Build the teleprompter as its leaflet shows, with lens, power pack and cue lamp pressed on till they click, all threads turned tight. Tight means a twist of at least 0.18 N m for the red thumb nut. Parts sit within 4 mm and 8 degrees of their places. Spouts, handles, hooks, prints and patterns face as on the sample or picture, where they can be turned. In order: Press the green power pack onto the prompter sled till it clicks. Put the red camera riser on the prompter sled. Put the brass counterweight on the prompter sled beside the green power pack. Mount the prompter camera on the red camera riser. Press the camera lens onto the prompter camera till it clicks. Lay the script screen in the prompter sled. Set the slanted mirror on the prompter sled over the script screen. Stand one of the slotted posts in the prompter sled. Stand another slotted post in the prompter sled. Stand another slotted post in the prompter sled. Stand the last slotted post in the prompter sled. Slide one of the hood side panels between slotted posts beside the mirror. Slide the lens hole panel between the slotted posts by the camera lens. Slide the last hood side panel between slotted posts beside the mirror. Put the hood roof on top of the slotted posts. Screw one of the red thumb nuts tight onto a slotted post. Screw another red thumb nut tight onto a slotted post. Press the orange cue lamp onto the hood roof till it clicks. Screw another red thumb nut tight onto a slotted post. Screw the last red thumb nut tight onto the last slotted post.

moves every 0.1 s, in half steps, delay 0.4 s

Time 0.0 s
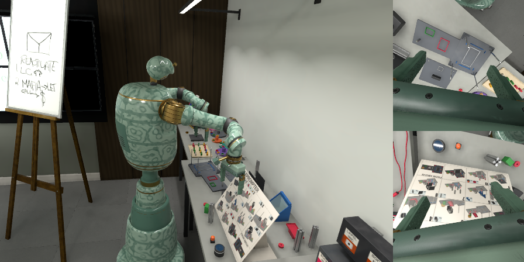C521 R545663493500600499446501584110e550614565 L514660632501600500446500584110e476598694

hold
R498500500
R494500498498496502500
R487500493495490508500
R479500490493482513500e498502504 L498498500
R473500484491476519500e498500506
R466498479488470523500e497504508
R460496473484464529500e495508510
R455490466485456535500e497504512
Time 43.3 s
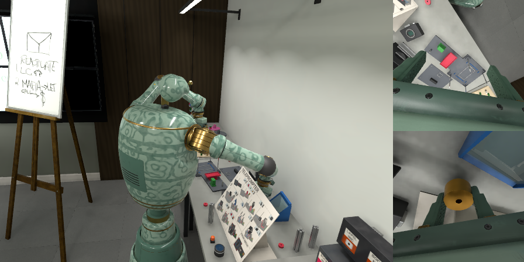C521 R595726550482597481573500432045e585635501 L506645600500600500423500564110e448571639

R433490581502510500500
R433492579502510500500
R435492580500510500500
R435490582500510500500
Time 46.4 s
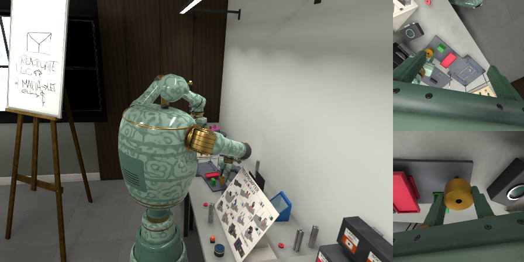C521 R552723604479597484557499418045e566641546 L506645600500600500423500564110e448571639

R500514498
R500530498
R498534498
R498524500
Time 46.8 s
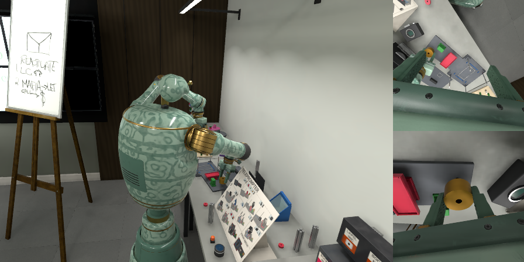C521 R552724604479597484557499418045e565641546 L506645600500600500423500564110e448571639

R498514500
R498508500
hold
hold
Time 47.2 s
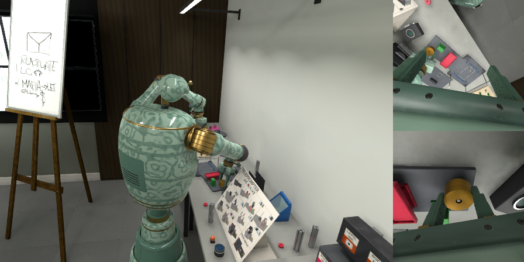C521 R553730603479597484557499418045e563644547 L506645600500600500423500564110e448571639

hold
R498500500500500500513
hold
R500500498
hold
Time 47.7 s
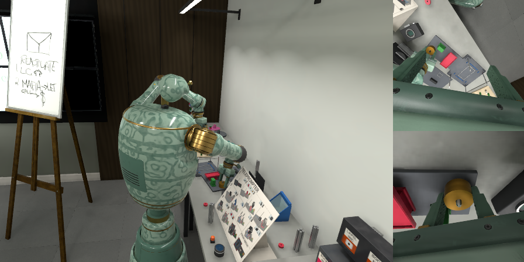C521 R552732604479597484557499418045e561646548 L506645600500600500423500564110e448571639

R500488498
R498468500
R500442498
R499422494e543452481
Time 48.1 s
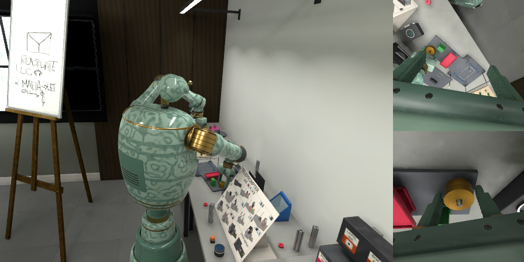C521 R552732603479597484557499418058e561646548 L506645600500600500423500564110e448571639

R502406484
R503398470
R503394460
R502394453
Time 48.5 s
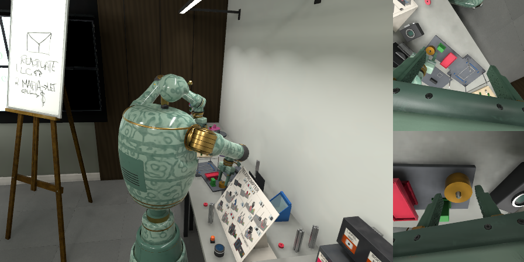C521 R552726603479597485557499418058e565643546 L506645600500600500423500564110e448571639

R503396451
R503396451e535434455
R502400453e528432459
R503408458
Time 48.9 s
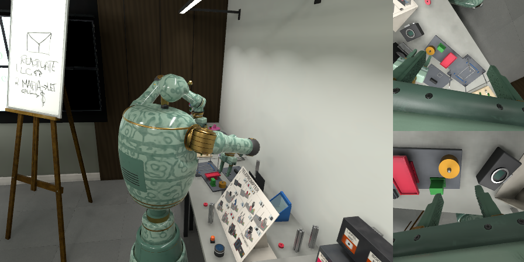C521 R553705598480597485557499418058e576630538 L506645600500600500423500564110e448571639

R502424464
R500442473
R500462484
hold
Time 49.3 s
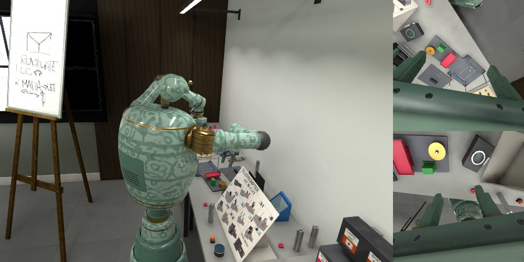C521 R554681588480597485557500418058e585614526 L506645600500600500423500564110e448571639

hold
hold
hold
B500500499
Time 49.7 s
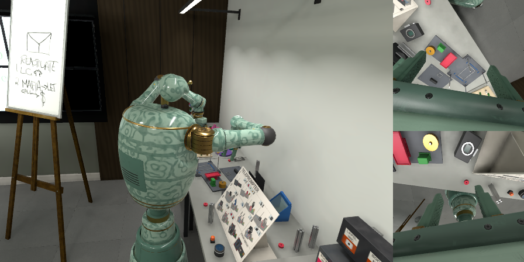C521 R554671583479597485557499418058e586609523 L506645600500600500423500564110e448571639

B499499494
B497498483
B494496470
R501498496 B492495457
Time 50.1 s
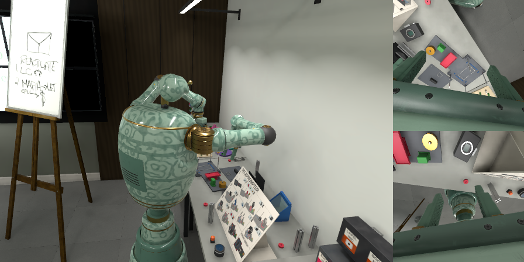C521 R554671583479597485557499418058e586609522 L506645600500600500423500564110e448571639

B490494447
B488493438
B486492431
B485492425
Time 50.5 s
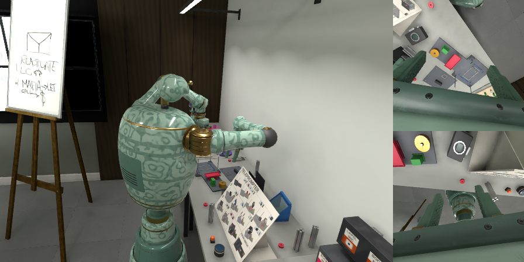C521 R557671575478597486552499415058e585609515 L510645595500600500427500569110e453571637

B485492422
B484491420
B484491422
B485491425
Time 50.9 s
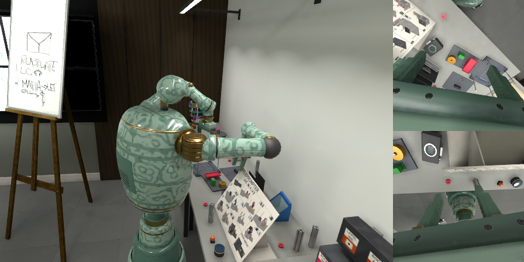C521 R563671545476597491533499405058e577609479 L522645575500600500444500583110e477571628

B487492431
B488493438
B490494447
B492495458
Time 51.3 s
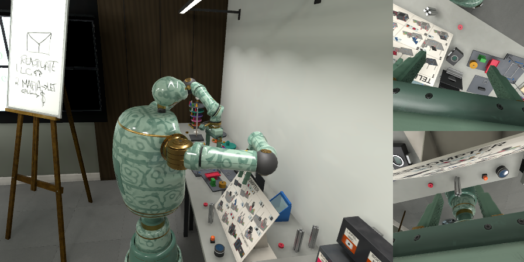C521 R563671517474597496513499401058e566609453 L529645554500600500462500592110e493571617

B494497470
B496498482
hold
hold
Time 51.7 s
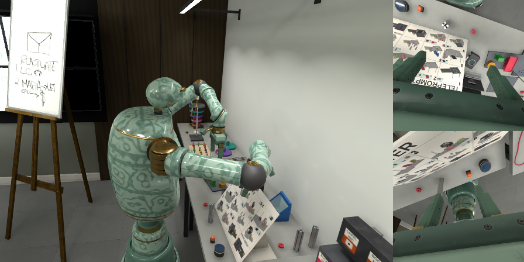C521 R558671493474597501495499400058e549609428 L531645536501600500478500598110e508571603

hold
hold
hold
L503506505499506498500
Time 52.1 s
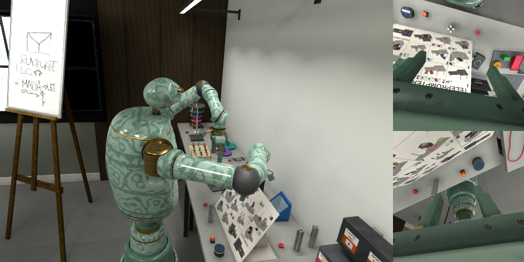C521 R556671487474597502491499400058e542609420 L531645531501600500483500599110e512571598

L508514511499514498500
L512520519496522497500
L516524523496528497500
L518530527497534495500
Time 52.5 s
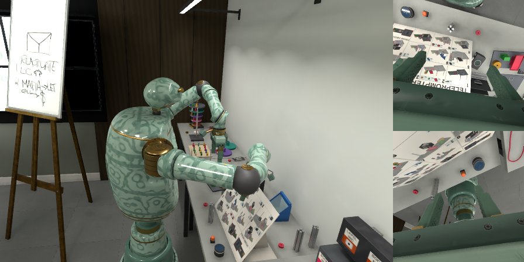C521 R556671487474597502491499400058e542609421 L531645531501600500483500599110e512571598

L519534528497536495500
L520534530495536496500
L520534530495536496500
L520534530497536495500
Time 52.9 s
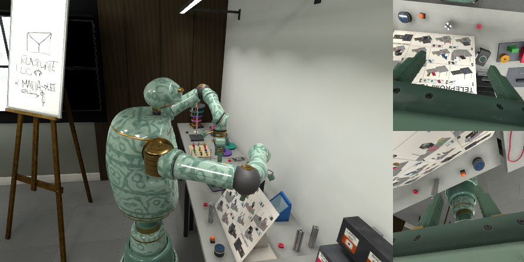C521 R556671487474597502491499400058e542609421 L534650536502600498500502600110e512576603

L521534527497538495500
L521532527495536496500
L519532528495536496500
L520534530496536493500
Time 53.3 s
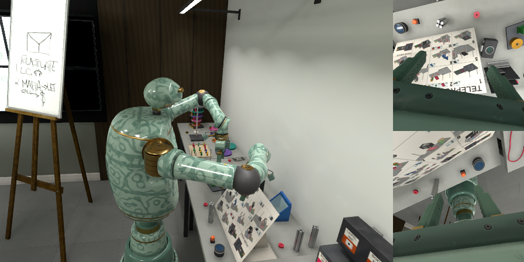C521 R556671487474597502491499400058e542609421 L539659543505600494531505595110e512589613

L519534528496536493500
L519534528495536496500
L519532528495538496500
L521532527495538496500
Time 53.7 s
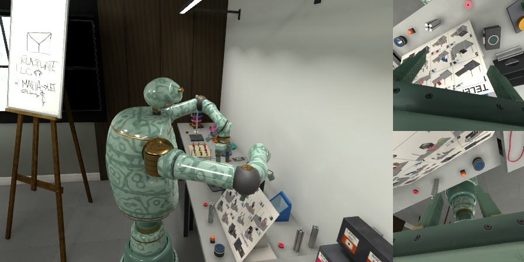C521 R556671487474597502491499400058e542609421 L543665548505599490553506585110e510597617

L519534528497536495500
L519536528497536495500
L519542528495536496500
L519556528495536496500
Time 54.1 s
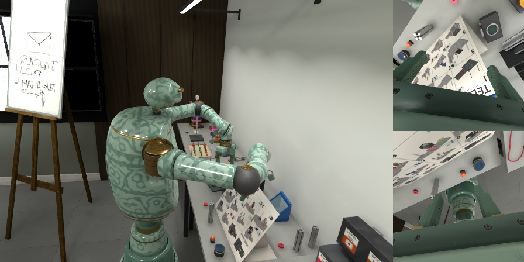C521 R556671487474597502491499400058e542609421 L548673555505599484576506565110e507608623

L520572530496538493500
L520582530496538493500
L519588528495536494500
L518590527495536496500
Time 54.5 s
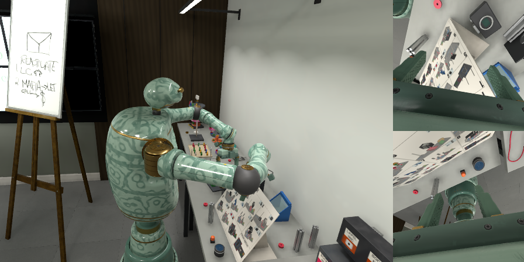C521 R556671487474597502491499400058e542609421 L552682561503598480591505542110e504616625

L517590529497536495500
L516586526497534495500
L514578522497528495500
L512562514497520495500
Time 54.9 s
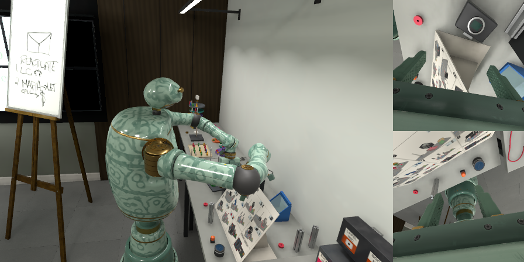C521 R556671487474597502491499400058e542609421 L557701567501597477599503516110e502628624

L507546510498512496500
L505524504499506498500
hold
hold
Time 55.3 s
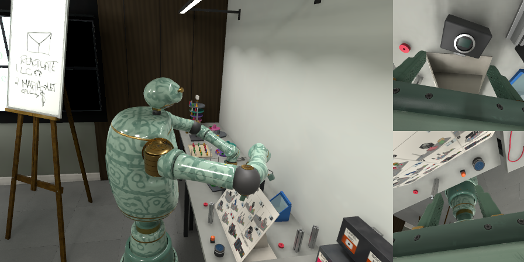C521 R556671487474597502491499400058e542609421 L559716572498597475600501496110e502636621

hold
hold
hold
hold
L499498498
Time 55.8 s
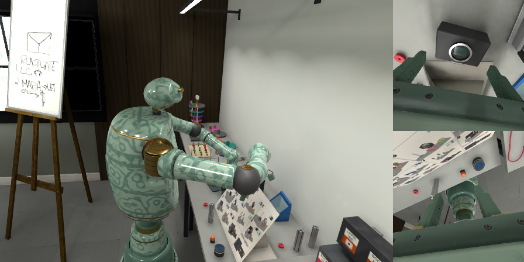C521 R556671487474597502491499400058e542609421 L560721573498597474600500492110e502640618

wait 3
L498514501
L498532501502502499500
L498546501
L499550498500502500500
L500542500
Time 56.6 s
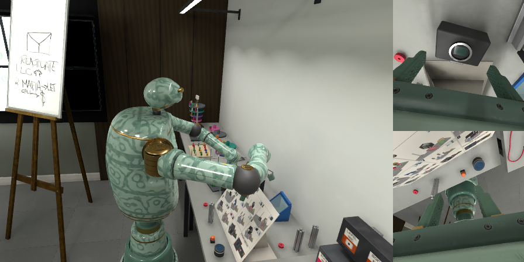C521 R556671487474597502491499400058e542609421 L560722573498597474600500493110e502641618

L500532500
L498516501
hold
hold
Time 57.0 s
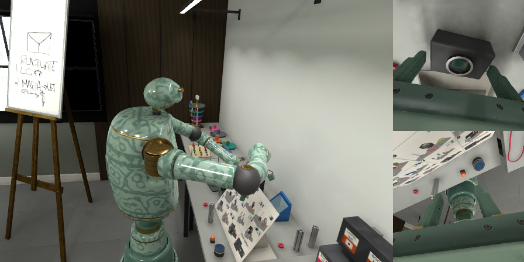C521 R556671487474597502491499400058e542609421 L560731572498597475600500491110e503645615

hold
L503500501502502499489
L503500501501502497460
L500498500499500498460
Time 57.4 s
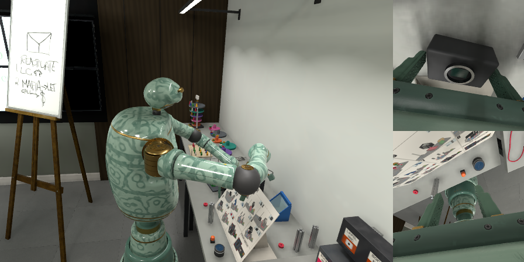C521 R556671487474597502491499400058e542609421 L560734573498597475600500491110e503647613

L500498500500500500490
L500500500500500500490
L500496500500500500490
L500478500
L500456500e500470522
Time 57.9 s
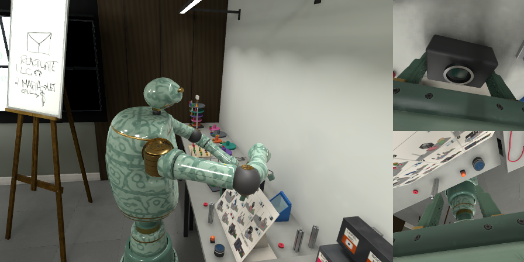C521 R556671487474597502491499400058e542609421 L561734573498597475600499490092e503647613

L500430500
L497410499
L499394498
L500390500
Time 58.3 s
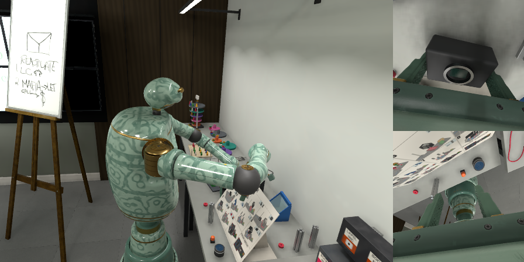C521 R557671487474597502491499400058e542609421 L561731573498597475600499490093e503645615

L500388500
L500386500
L500386500e501438520
L499386498e503438514
